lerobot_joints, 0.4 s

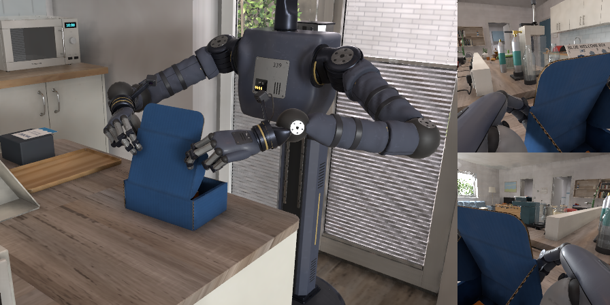R joints 55 37 -53 95 77 -37 25, 616 -25 1014, 4 70 -71, 86 34 38, 40, tips 15 20 124, 24 75 126, 7 74 125, -10 40 66, -22 39 60. L joints 50 58 -52 109 65 -29 46, 593 149 1014, 22 -66 -72, -92 11 -38, 40, tips 16 -19 124, 24 -75 126, 7 -73 126, -10 -40 66, -21 -39 60. Torso joints 677. Base. Camera 1328 833 1379, -73 -60 -32, -64 77 2
{"right_j1.pos": 55.4, "right_j2.pos": 36.5, "right_j3.pos": -52.8, "right_j4.pos": 95.1, "right_j5.pos": 76.5, "right_j6.pos": -36.6, "right_j7.pos": 25.2, "right_grip.pos": 41, "right_thumb_x.pos": 15.4, "right_thumb_y.pos": 19.6, "right_thumb_z.pos": 124.2, "right_index_x.pos": 24.1, "right_index_y.pos": 74.9, "right_index_z.pos": 125.7, "right_middle_x.pos": 6.7, "right_middle_y.pos": 73.6, "right_middle_z.pos": 125.2, "right_ring_x.pos": -9.8, "right_ring_y.pos": 40.5, "right_ring_z.pos": 66.3, "right_little_x.pos": -21.5, "right_little_y.pos": 39.2, "right_little_z.pos": 59.7, "left_j1.pos": 49.6, "left_j2.pos": 57.8, "left_j3.pos": -51.6, "left_j4.pos": 109.1, "left_j5.pos": 65.0, "left_j6.pos": -29.1, "left_j7.pos": 45.6, "left_grip.pos": 42, "left_thumb_x.pos": 15.7, "left_thumb_y.pos": -19.5, "left_thumb_z.pos": 124.3, "left_index_x.pos": 23.7, "left_index_y.pos": -75.4, "left_index_z.pos": 125.7, "left_middle_x.pos": 6.6, "left_middle_y.pos": -73.5, "left_middle_z.pos": 125.7, "left_ring_x.pos": -9.7, "left_ring_y.pos": -40.3, "left_ring_z.pos": 66.1, "left_little_x.pos": -20.9, "left_little_y.pos": -39.3, "left_little_z.pos": 60.1, "t1.pos": 676.7, "forward.pos": 0.0, "left.pos": 0.0, "turn_left.pos": 0.0}

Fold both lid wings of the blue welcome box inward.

{"right_j1.pos": 54.5, "right_j2.pos": 36.9, "right_j3.pos": -52.8, "right_j4.pos": 96.0, "right_j5.pos": 75.6, "right_j6.pos": -35.6, "right_j7.pos": 25.2, "right_grip.pos": 40, "right_thumb_x.pos": 15.8, "right_thumb_y.pos": 19.9, "right_thumb_z.pos": 124.3, "right_index_x.pos": 23.9, "right_index_y.pos": 73.1, "right_index_z.pos": 125.6, "right_middle_x.pos": 6.6, "right_middle_y.pos": 73.2, "right_middle_z.pos": 125.1, "right_ring_x.pos": -9.9, "right_ring_y.pos": 40.5, "right_ring_z.pos": 66.5, "right_little_x.pos": -21.3, "right_little_y.pos": 39.3, "right_little_z.pos": 59.7, "left_j1.pos": 48.4, "left_j2.pos": 58.1, "left_j3.pos": -51.4, "left_j4.pos": 109.8, "left_j5.pos": 63.4, "left_j6.pos": -28.1, "left_j7.pos": 46.4, "left_grip.pos": 40, "left_thumb_x.pos": 16.1, "left_thumb_y.pos": -19.7, "left_thumb_z.pos": 124.4, "left_index_x.pos": 24.2, "left_index_y.pos": -72.9, "left_index_z.pos": 125.4, "left_middle_x.pos": 6.6, "left_middle_y.pos": -73.1, "left_middle_z.pos": 125.6, "left_ring_x.pos": -9.8, "left_ring_y.pos": -40.4, "left_ring_z.pos": 65.5, "left_little_x.pos": -20.7, "left_little_y.pos": -39.4, "left_little_z.pos": 60.1, "t1.pos": 676.6, "forward.pos": 0.0, "left.pos": 0.0, "turn_left.pos": 0.0}
